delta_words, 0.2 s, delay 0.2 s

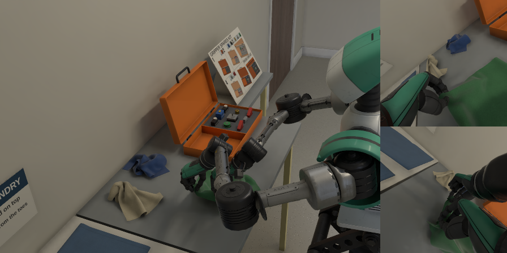R 50 952 1132, 0 100 0, -92 1 39, 0, tips 17 49 120, 23 56 125, 2 50 122, -10 43 56, -22 42 51. L -43 956 1181, 2 100 -1, 93 -2 -36, 0, tips 16 -42 122, 23 -56 124, 6 -56 124, -10 -43 56, -22 -42 51. Base. Camera 1838, -3 51 86, 100 6 0

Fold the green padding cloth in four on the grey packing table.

R left 14 down 29 near 29 tipaway 0t503523486i496482492m503490494r500500500l501499500 L left 13 down 29 near 28t501493497i499503499m500503499r500500500l501500500 B500500500
